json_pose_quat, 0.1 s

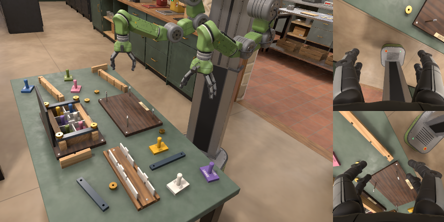R 402 -387 158, -1 1 -100, -58 82 1, 92, tips 18 -56 147, 18 52 147, -18 52 147, -18 -52 147. L 450 92 207, 0 0 -100, 0 -100 0, 126, tips 18 74 147, 18 -74 147, -18 -74 147, -18 74 147. Base. Camera 1338 440 697, -73 -41 -55, -54 84 9
{"right": {"position": [0.402, -0.387, 0.158], "rotation": [0.000, 0.303, -0.953, -0.007], "gripper": 0.092, "thumb": [0.018, -0.056, 0.147], "index": [0.018, 0.052, 0.147], "middle": [-0.018, 0.052, 0.147], "ring": [-0.018, -0.052, 0.147]}, "left": {"position": [0.450, 0.092, 0.207], "rotation": [0.000, 1.000, 0.000, 0.000], "gripper": 0.126, "thumb": [0.018, 0.074, 0.147], "index": [0.018, -0.074, 0.147], "middle": [-0.018, -0.074, 0.147], "ring": [-0.018, 0.074, 0.147]}, "base": [0.000, 0.000, 0.000]}

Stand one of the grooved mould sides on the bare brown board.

{"right": {"position": [0.387, -0.454, 0.132], "rotation": [-0.002, 0.487, -0.874, 0.001], "gripper": 0.077, "thumb": [0.018, -0.049, 0.147], "index": [0.018, 0.041, 0.147], "middle": [-0.018, 0.041, 0.147], "ring": [-0.018, -0.041, 0.147]}}
